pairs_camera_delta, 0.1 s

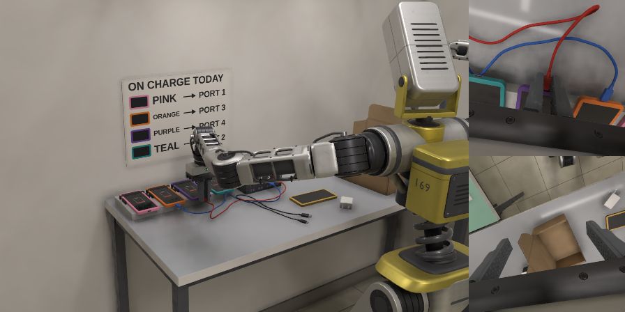R 628 -141 1571, -2 94 33, -91 12 -40, 110. L -98 134 1588, -2 94 33, -84 17 -52, 11. Base. Camera 1518, 2 -94 -33

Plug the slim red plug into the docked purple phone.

R: position x=+0 y=+0 z=+0 | L: position x=+2 y=-1 z=-2 rotation rx=+0.3 ry=+0.0 rz=+0.1 grip=-11 | base forward=+0 left=+0 turn_left=+0.0
